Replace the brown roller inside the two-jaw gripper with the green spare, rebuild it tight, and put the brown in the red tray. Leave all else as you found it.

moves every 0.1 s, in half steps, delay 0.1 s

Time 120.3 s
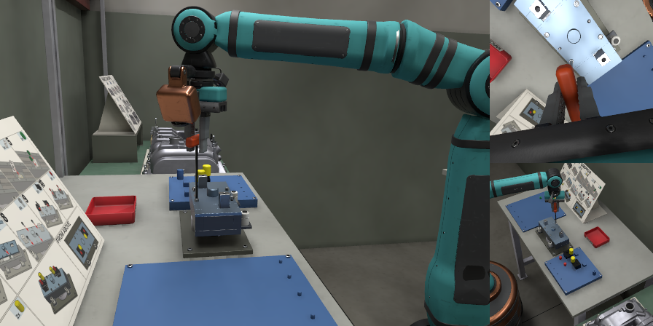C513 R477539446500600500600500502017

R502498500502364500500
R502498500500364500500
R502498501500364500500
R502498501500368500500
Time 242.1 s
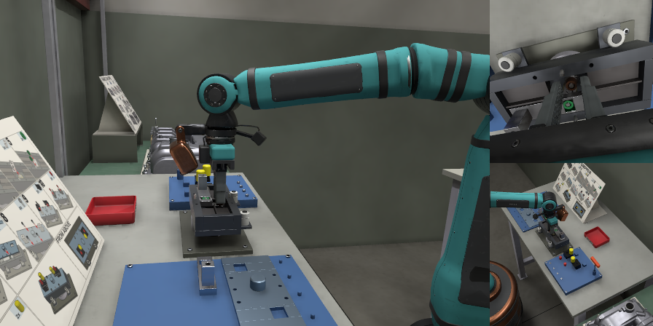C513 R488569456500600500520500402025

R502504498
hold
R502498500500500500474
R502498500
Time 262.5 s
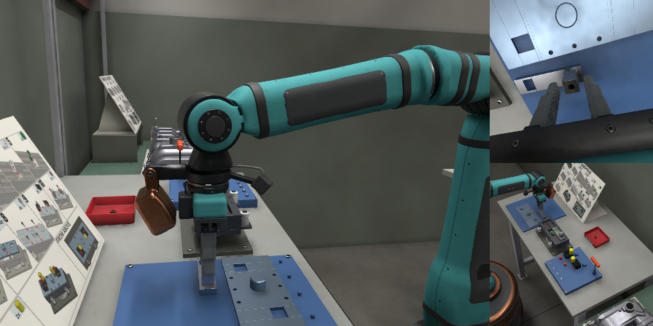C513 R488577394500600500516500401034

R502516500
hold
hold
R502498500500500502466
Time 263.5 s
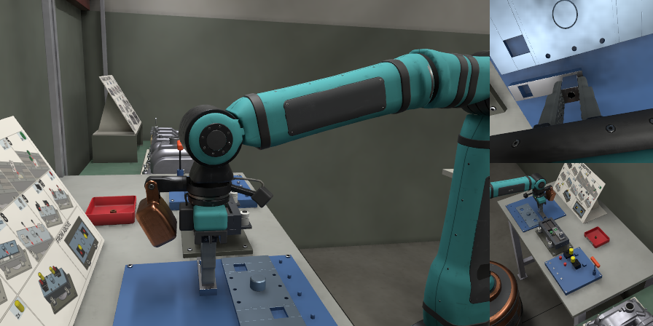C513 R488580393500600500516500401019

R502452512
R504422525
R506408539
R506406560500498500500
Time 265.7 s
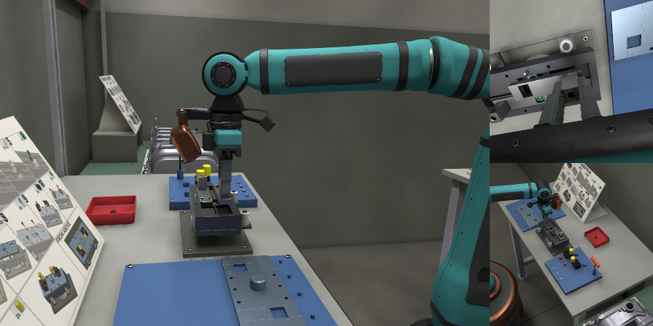C513 R492559441500600500520500402019

R500510500
R502508500
R502508498
R502508498
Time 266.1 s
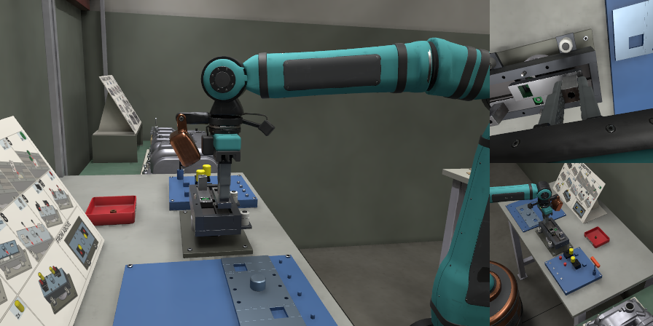C513 R492561441500600500520500402019

R504506499
R506502501
R506502501
R504502501
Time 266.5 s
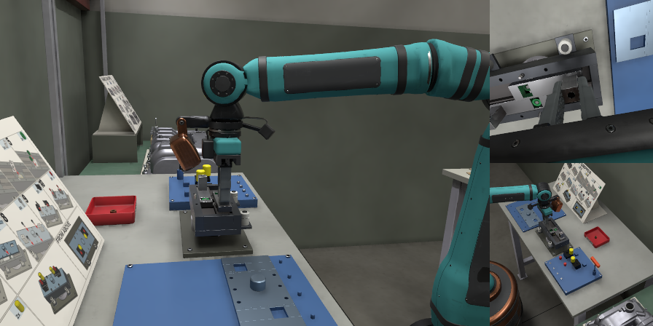C513 R492562441500600500520500402019

R504504501
R504504501
R504506501
R502508500
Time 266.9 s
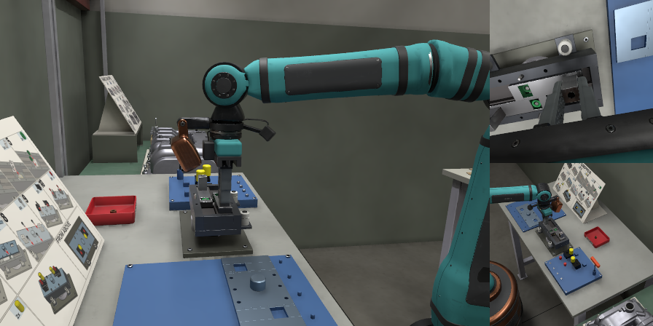C513 R492563441500600500520500402019

R502508500
R502508500
hold
hold
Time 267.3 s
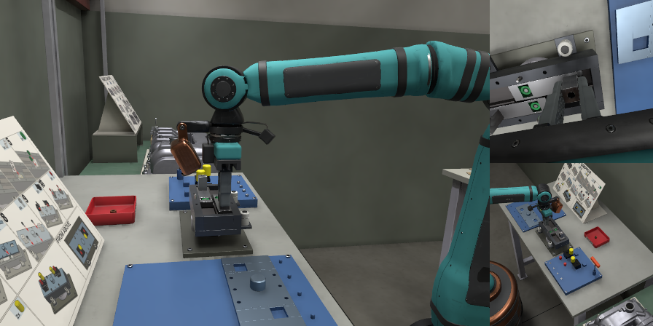C513 R492565441500600500520500402019

hold
R502500500500500500515
hold
hold
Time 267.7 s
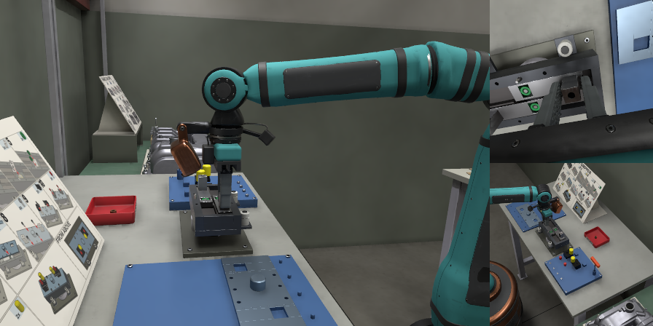C513 R492565441500600500520500402034

hold
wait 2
R502472498
R503448496
R507430487
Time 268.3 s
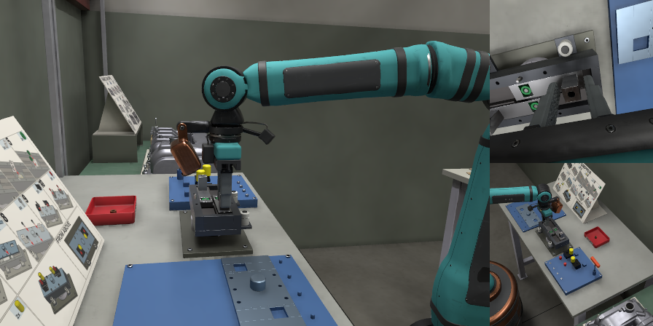C513 R492562441500600500520500402034

R512436472500500500506
R522460441
R533486417
R539514396
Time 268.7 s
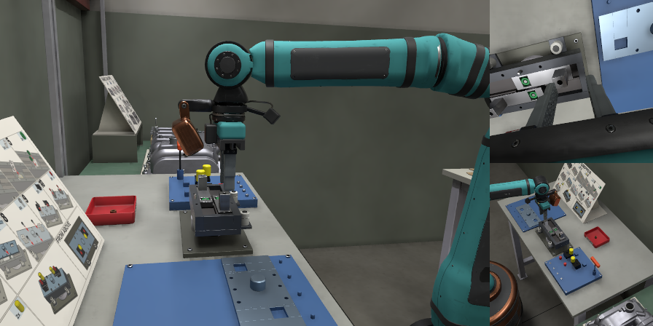C513 R496554430500600500520500402040

R543532386
R544546382
R544552384
R543554386
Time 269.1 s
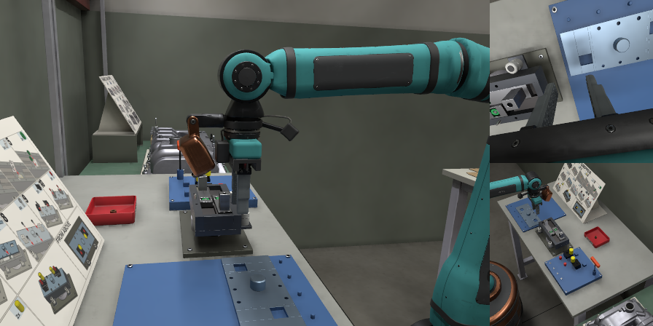C513 R503562410500600501520501402040

R541554390
R535550407
R526542432
R516526462
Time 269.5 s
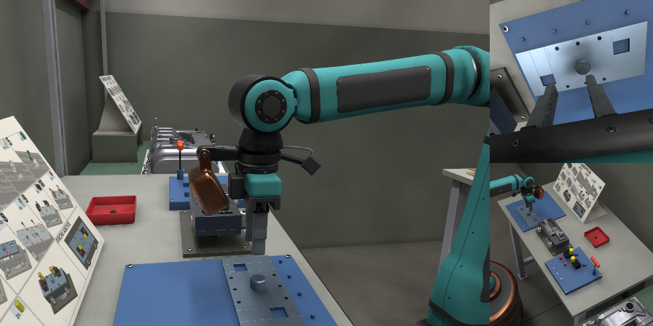C513 R509570395500600501520501402040

hold
hold
hold
R502514500
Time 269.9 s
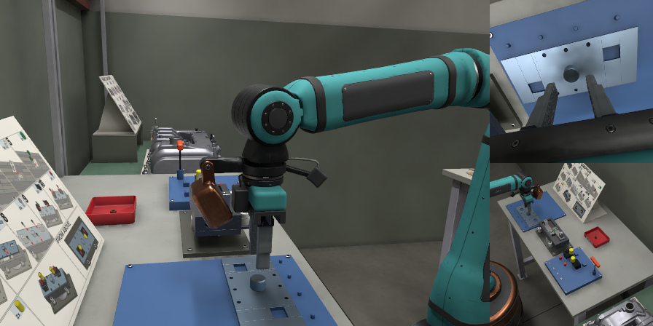C513 R509571394500600500520500402040

R502530500
R502546500
R502550500
R502544500
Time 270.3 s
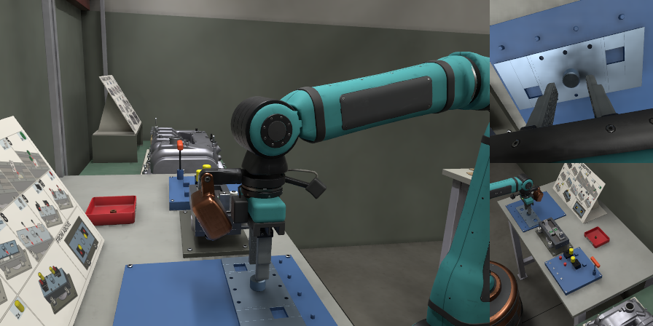C513 R509579394500600500520500402040

R502532500
R502516500
hold
hold
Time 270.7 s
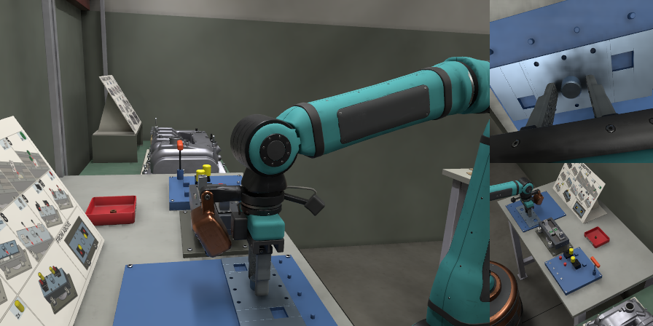C513 R509583393500600500520500402040

R502498500500500500460
hold
hold
hold
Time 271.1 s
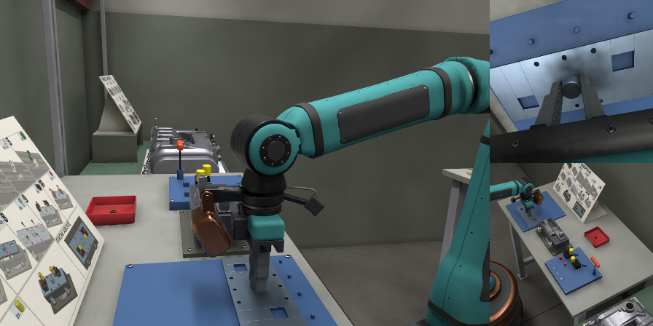C513 R509583393500600500520500402025

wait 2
R499476504
R498450512
R493416525
R488396538
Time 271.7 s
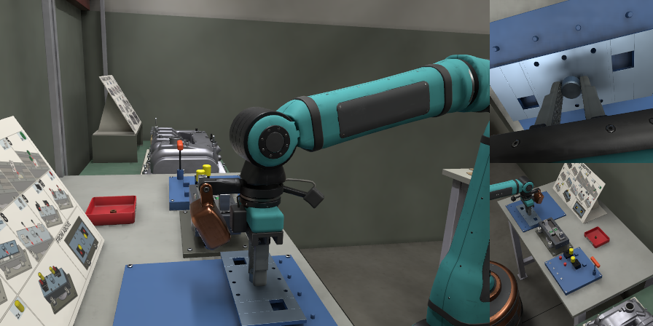C513 R508576395500600500520500402025

R482388551
R478392559
R476410571
R472432580
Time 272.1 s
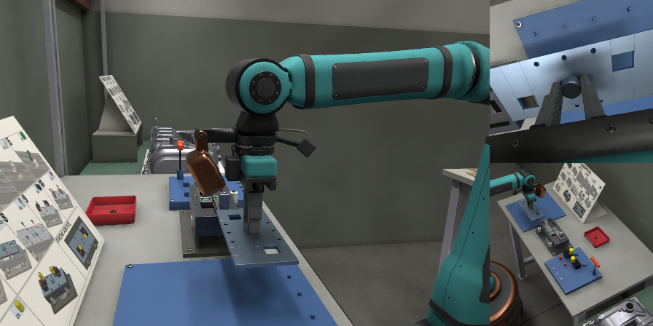C513 R505558405500600499520499402025

R467456595
R460472606
R459484614
R456492618
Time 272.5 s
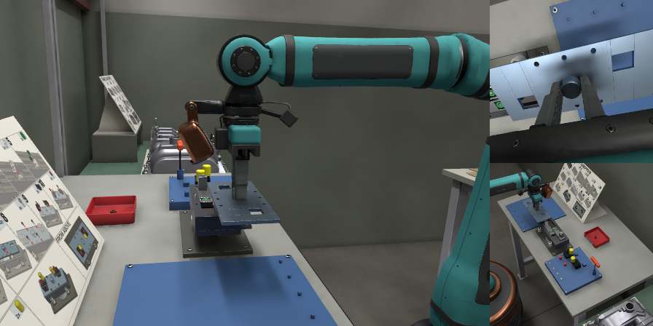C513 R498552423500600499520499402025

R456496618
R456498618
R458498618
R459502612
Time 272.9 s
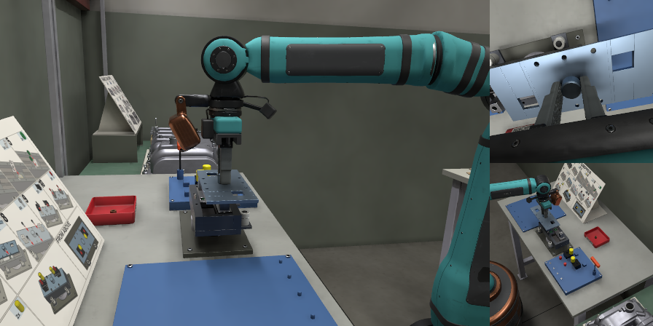C513 R489552446500600499520499402025

R467504593
R476506569
R489504536
R495500515
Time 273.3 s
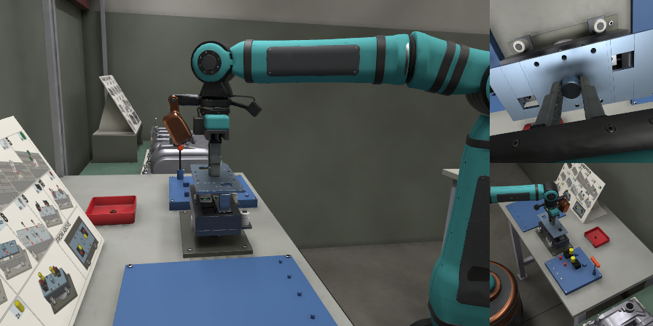C513 R485553457500600500520500402025

R500498502
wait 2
R502498500
R502502498
R502506498
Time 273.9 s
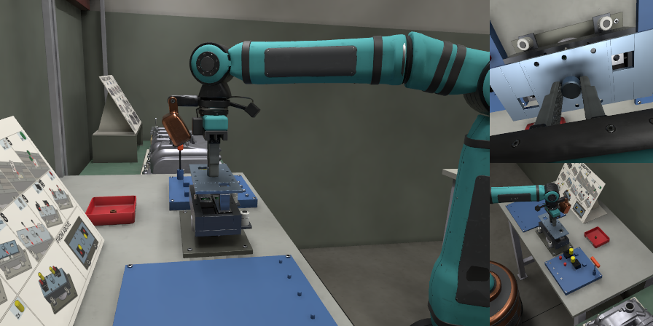C513 R485553457500600500520500402025

R502508498
R502508500
R502510500
R502510498
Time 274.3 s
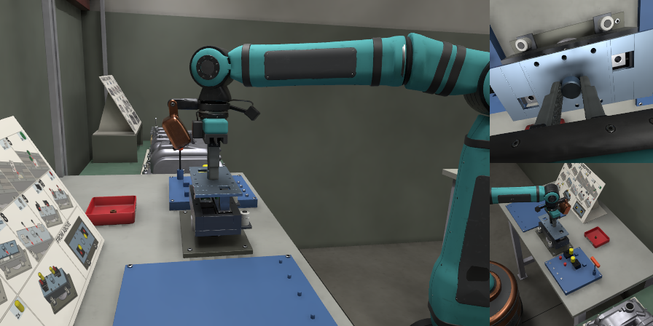C513 R485556457500600500520500402025

R502510498
R502510498
R502510500
R502510500
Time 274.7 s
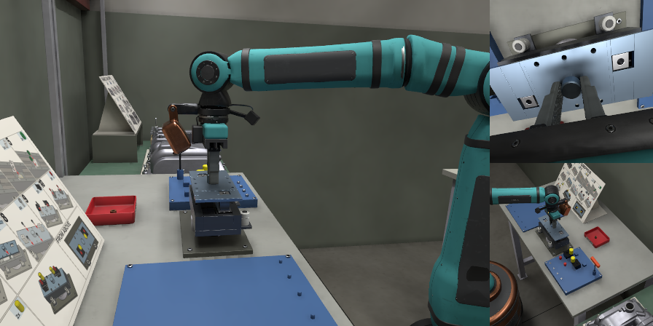C513 R485559457500600500520500402025

R502508500
R502508498
R502510498
R502510498
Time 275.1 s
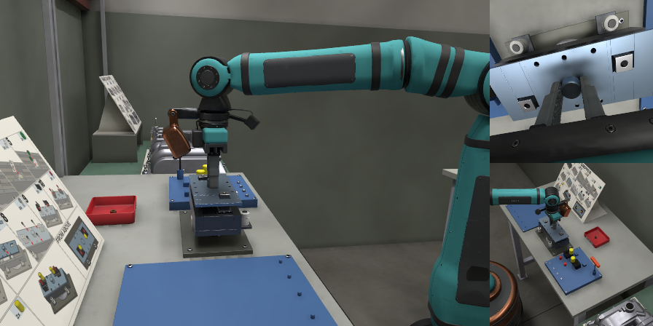C513 R485561457500600500520500402025

R502510500
R502508500
R502510500
R502510498
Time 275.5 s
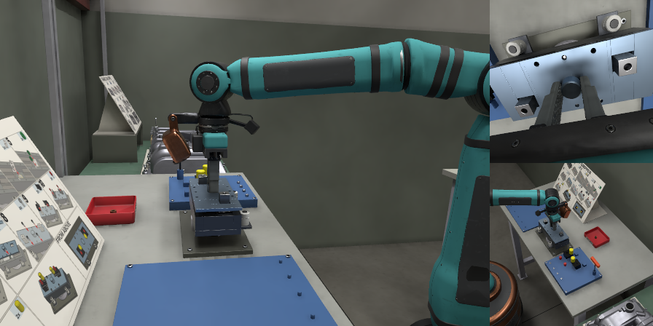C513 R485563457500600500520500402025

R502510498
R502506498
hold
hold
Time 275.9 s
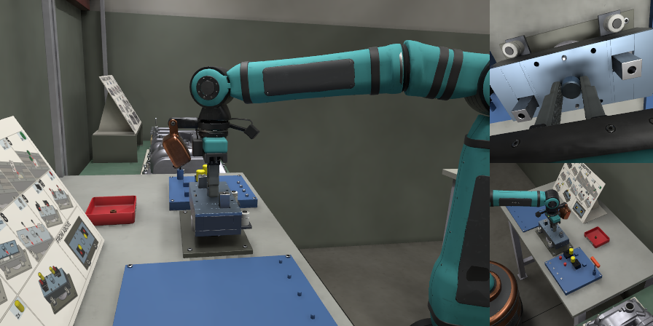C513 R485565457500600500520500402025

R502502500500500500515
hold
hold
hold
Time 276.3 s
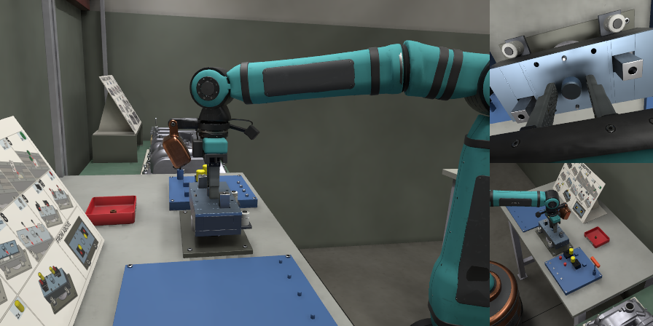C513 R485565457500600500520500402040

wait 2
R502474500
R504452503500496502500
R509436516500486502500
R516440532500472500478
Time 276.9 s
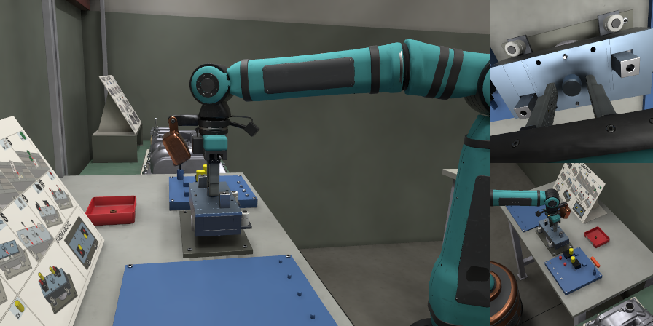C513 R485561457500600500521500402040

R524458557500454500500
R531478575500438500500
R539498588500428500500
R540512592501424498500
